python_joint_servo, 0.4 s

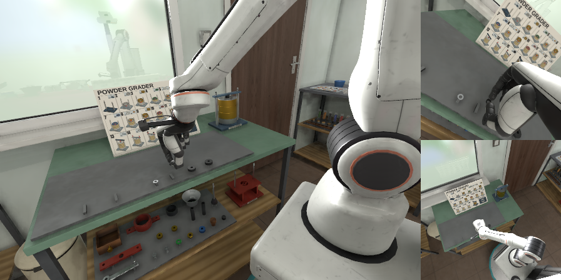R joints -20 -1 136 -68 28 80, 532 104 52, 3 -1 -100, 97 -26 3, 0, tips 24 52 155, 26 80 157, 9 63 95, -14 58 85, -30 57 77. Torso joints 405. Base. Camera 56 403 392, 63 -64 -43, -73 -68 -6
arm.servo_j([-0.345, -0.020, 2.368, -1.184, 0.486, 1.394])
arm.gripper.move(0.000)
arm.move_thumb(0.024, 0.052, 0.155)
arm.move_index(0.026, 0.080, 0.157)
arm.move_middle(0.009, 0.063, 0.095)
arm.move_ring(-0.014, 0.058, 0.085)
arm.move_little(-0.030, 0.057, 0.077)
torso.move(0.405)
base.move(0.000, 0.000, 0.000)

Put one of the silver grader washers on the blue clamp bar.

arm.servo_j([-0.092, -0.051, 2.298, -0.787, 0.359, 0.834])
arm.move_thumb(0.025, 0.055, 0.154)
arm.move_index(0.026, 0.078, 0.156)
arm.move_middle(0.009, 0.063, 0.096)
arm.move_ring(-0.014, 0.059, 0.085)
